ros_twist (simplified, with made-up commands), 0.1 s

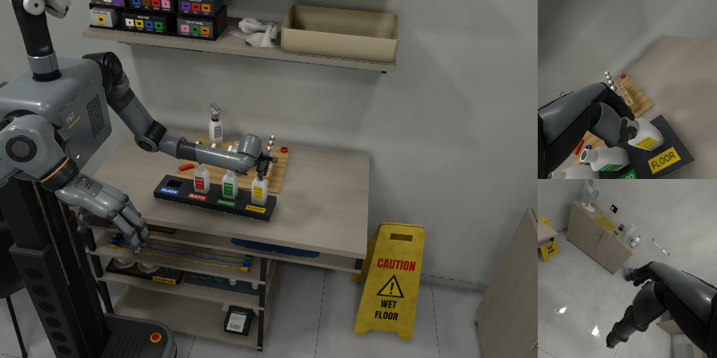R 391 -409 1434, 0 0 -100, 100 0 0, 96, tips 17 -13 122, 29 106 123, 6 107 125, -18 107 121. L 544 400 1001, 0 3 -100, -10 -99 -3, 13, tips 17 -30 123, 24 -57 125, 6 -63 124, -14 -43 56. Base. Camera 758 -987 2051, -11 79 -61, 99 16 4

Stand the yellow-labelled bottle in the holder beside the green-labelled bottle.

right_twist: {linear: {x: 0.000, y: 0.000, z: 0.000}, angular: {x: 0.00, y: 0.00, z: 0.00}}
right_gripper: {position: 0.096}
right_thumb: {thumb_x: 0.000, thumb_y: 0.000, thumb_z: 0.000}
right_index: {index_x: 0.000, index_y: 0.000, index_z: 0.000}
right_middle: {middle_x: 0.000, middle_y: 0.000, middle_z: 0.000}
right_ring: {ring_x: 0.000, ring_y: 0.000, ring_z: 0.000}
left_twist: {linear: {x: -0.007, y: 0.004, z: -0.020}, angular: {x: 0.00, y: 0.00, z: 0.00}}
left_gripper: {position: 0.000}
left_thumb: {thumb_x: 0.000, thumb_y: 0.000, thumb_z: 0.000}
left_index: {index_x: 0.000, index_y: 0.000, index_z: 0.000}
left_middle: {middle_x: 0.000, middle_y: 0.000, middle_z: 0.000}
left_ring: {ring_x: 0.000, ring_y: 0.000, ring_z: 0.000}
cmd_vel: {linear: {x: 0.000, y: 0.000}, angular: {z: 0.00}}
